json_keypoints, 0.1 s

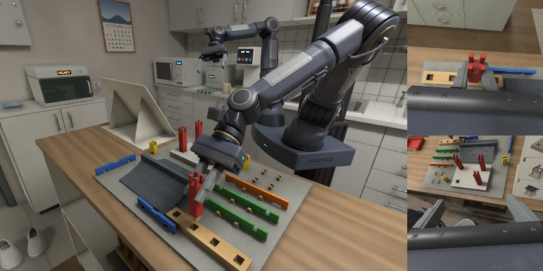R 411 -108 1201, 29 70 -66, 83 -53 -19, 110. L 567 514 1002, 58 46 -67, 62 -79 0, 21. Base. Camera 610 846 1269, -16 -91 -38, -99 17 1
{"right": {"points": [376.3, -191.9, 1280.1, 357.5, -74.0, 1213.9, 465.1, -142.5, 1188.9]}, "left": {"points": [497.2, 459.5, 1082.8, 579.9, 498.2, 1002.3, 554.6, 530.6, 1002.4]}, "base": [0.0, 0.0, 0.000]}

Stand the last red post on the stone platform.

{"right": {"points": [375.2, -191.9, 1280.4, 356.4, -74.0, 1214.3, 464.1, -142.5, 1189.4]}, "left": {"points": [466.7, 460.3, 1094.0, 547.3, 499.1, 1013.4, 536.7, 516.0, 1013.4]}, "base": [0.0, 0.1, 0.000]}
